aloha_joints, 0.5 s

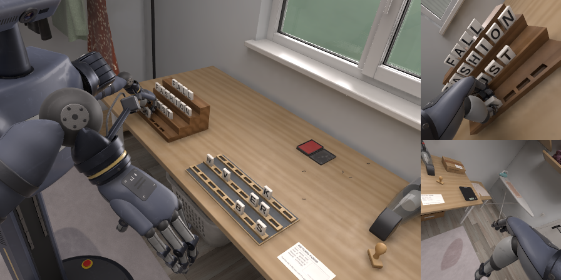R joints 102 51 -68 112 76 -98 58, 513 -203 1225, 0 0 -100, 100 0 0, 96, tips 15 -12 123, 21 106 124, 4 106 125, -13 107 122, -28 104 102. L joints -50 13 80 90 57 -52 -24, -46 716 813, -11 10 -99, -58 -81 -1, 7, tips 15 -36 124, 24 -59 125, 5 -57 125, -10 -43 56, -22 -41 51. Torso joints 721. Base. Camera 680 -490 1646, -26 78 -58, 93 36 8
[-0.864, 0.229, 1.392, 1.563, 1.001, -0.912, -0.427, 0.08, 0.015, -0.036, 0.124, 0.024, -0.059, 0.125, 0.005, -0.057, 0.125, -0.010, -0.043, 0.056, -0.022, -0.041, 0.051, 1.779, 0.882, -1.180, 1.961, 1.334, -1.714, 1.010, 1.00, 0.015, -0.012, 0.123, 0.021, 0.106, 0.124, 0.004, 0.106, 0.125, -0.013, 0.107, 0.122, -0.028, 0.104, 0.102, 0.721, 0.000, 0.000, 0.000]

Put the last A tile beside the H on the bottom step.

[-0.857, 0.267, 1.426, 1.421, 1.206, -0.940, -0.553, 0.00, 0.014, -0.048, 0.120, 0.022, -0.054, 0.123, 0.005, -0.049, 0.121, -0.010, -0.044, 0.055, -0.021, -0.041, 0.051, 1.779, 0.879, -1.180, 1.960, 1.333, -1.715, 1.011, 1.00, 0.015, -0.012, 0.123, 0.021, 0.106, 0.124, 0.004, 0.106, 0.125, -0.013, 0.107, 0.122, -0.028, 0.104, 0.102, 0.721, 0.000, 0.000, 0.000]
